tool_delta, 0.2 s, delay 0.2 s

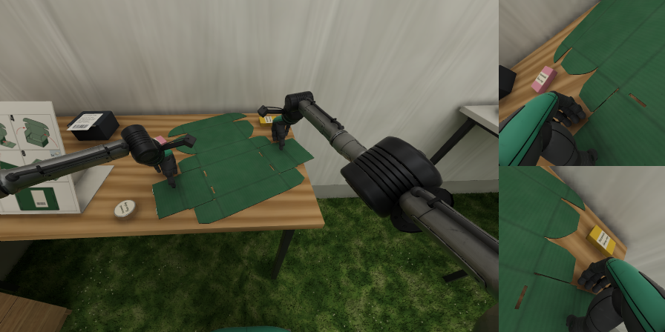R 116 461 586, 3 99 -12, -18 12 98, 51, tips 15 14 124, 21 80 125, 4 80 125, -12 80 122, -28 82 109. L -245 463 404, 4 99 -11, 30 -11 -95, 51, tips 15 -14 124, 21 -80 125, 4 -80 125, -12 -80 122, -27 -82 109. Base. Head -2 36. Camera 1261, 0 71 70, 100 -1 0

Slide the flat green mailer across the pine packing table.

R501501502500500500499t500500500i500500500m500500500r500500500l500501500 L500500502499500500499t500500500i500500500m500499500r500500500 B500500500
